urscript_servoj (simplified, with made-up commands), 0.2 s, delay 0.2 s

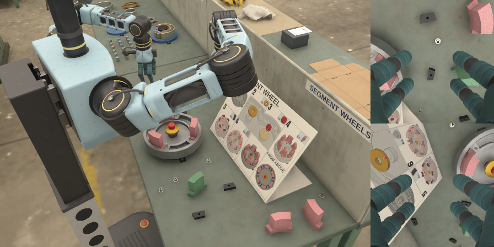R joints 114 34 -107 98 -71 85 90, 471 -119 300, 0 0 -100, -86 51 0, 44, tips 18 -30 131, 19 30 131, -19 30 131, -19 -30 131. L joints 95 73 -101 132 87 -84 -69, 358 244 200, 0 0 -100, 62 78 0, 44, tips 19 30 131, 19 -30 132, -19 -31 131, -19 30 131. Torso joints 782. Base. Camera -107 -832 919, 38 66 -65, 83 -55 -7
right: servoj([1.9924, 0.5996, -1.8673, 1.7143, -1.2330, 1.4768, 1.5793])
right: rq_move(155)
right: set_thumb([0.018, -0.030, 0.131])
right: set_index([0.019, 0.030, 0.131])
right: set_middle([-0.019, 0.030, 0.131])
right: set_ring([-0.019, -0.030, 0.131])
left: servoj([1.6496, 1.2785, -1.7584, 2.3106, 1.5139, -1.4693, -1.2100])
left: rq_move(154)
left: set_thumb([0.019, 0.030, 0.131])
left: set_index([0.019, -0.030, 0.132])
left: set_middle([-0.019, -0.031, 0.131])
left: set_ring([-0.019, 0.030, 0.131])
set_torso([0.782])
set_base([0.000, 0.000, 0.0000])

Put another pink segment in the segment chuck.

right: rq_move(154)
left: servoj([1.5055, 1.3864, -1.8295, 2.0738, 1.3980, -1.2942, -1.2554])
left: set_index([0.019, -0.031, 0.132])
left: set_middle([-0.019, -0.030, 0.131])
